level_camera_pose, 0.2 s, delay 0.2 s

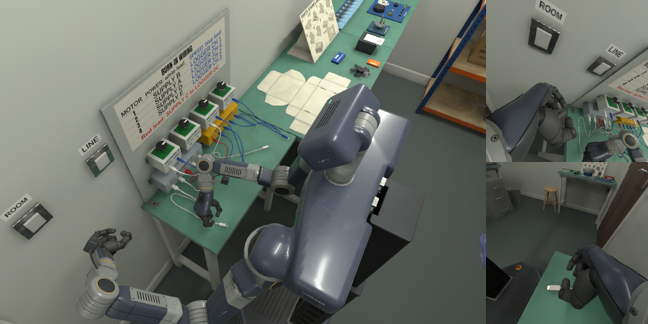R -79 1154 549, 42 89 -19, -52 6 -85, 8, tips 17 30 106, 18 63 108, 6 43 74, -10 40 66, -21 39 59. L -325 845 366, 37 48 79, 93 -26 -28, 11, tips 17 -28 106, 17 -66 108, 7 -43 74, -10 -40 66, -21 -39 60. Base. Camera 1216, 2 81 59, 100 -2 0
R480789387542589481448506415008t500500500i500500500m500500500r500500500l500500500 L419711342537548579593474472011t500500500i500500500m500500500r500500500l500500500 B500500500

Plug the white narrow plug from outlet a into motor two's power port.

R484799391546588488473501404008t499500501
